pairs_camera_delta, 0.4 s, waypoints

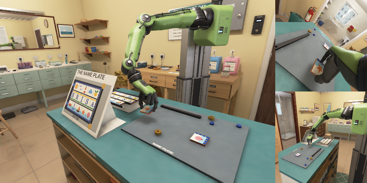R 49 79 690, 1 98 21, 80 12 -58, 33, tips 15 14 124, 15 79 125, 7 45 63, -10 42 56. Base. Camera 367, -3 -95 -32

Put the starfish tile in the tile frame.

position x=-3 y=-96 z=-31 rotation rx=+0.0 ry=+0.0 rz=+0.0 grip=-15 thumb thumb_x=+1 thumb_y=+8 thumb_z=-1 index index_x=+1 index_y=-9 index_z=-1 middle middle_x=+0 middle_y=+0 middle_z=+0 ring ring_x=+0 ring_y=+0 ring_z=+0 | base forward=+0 left=+0 turn_left=+0.0
